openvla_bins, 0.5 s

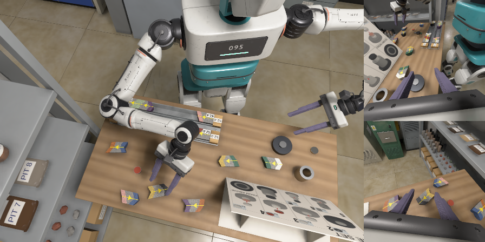R -77 233 886, -36 77 53, -77 -57 30, 68. L 451 9 967, -75 34 57, -12 -91 39, 68. Base. Camera 1032, -2 -39 -92

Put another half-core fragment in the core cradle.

123 141 150 142 163 192 135 128 128 128 128 128 128 136 128 128 128
